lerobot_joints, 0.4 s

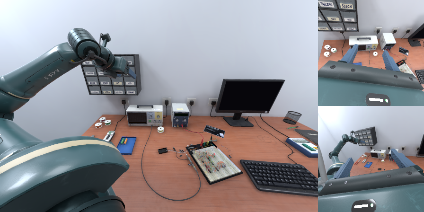R joints 78 36 -15 125 -79 67 19, 318 -62 591, 25 97 -7, 97 -25 -1, 110. L joints 74 117 -33 123 -99 77 39, 330 537 479, 74 43 -52, 48 -88 -4, 72. Torso joints 351. Camera 93 67 561, 62 65 -43, 72 -69 0
{"right_j1.pos": 78.4, "right_j2.pos": 36.2, "right_j3.pos": -14.7, "right_j4.pos": 125.0, "right_j5.pos": -79.1, "right_j6.pos": 67.2, "right_j7.pos": 19.1, "right_grip.pos": 100, "left_j1.pos": 74.4, "left_j2.pos": 116.8, "left_j3.pos": -33.5, "left_j4.pos": 122.5, "left_j5.pos": -98.9, "left_j6.pos": 76.6, "left_j7.pos": 38.9, "left_grip.pos": 65, "t1.pos": 351.2}

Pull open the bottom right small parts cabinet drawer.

{"right_j1.pos": 78.4, "right_j2.pos": 36.2, "right_j3.pos": -14.7, "right_j4.pos": 125.0, "right_j5.pos": -79.2, "right_j6.pos": 67.2, "right_j7.pos": 19.1, "right_grip.pos": 100, "left_j1.pos": 71.8, "left_j2.pos": 115.0, "left_j3.pos": -47.5, "left_j4.pos": 113.5, "left_j5.pos": -109.4, "left_j6.pos": 64.5, "left_j7.pos": 40.5, "left_grip.pos": 65, "t1.pos": 351.2}
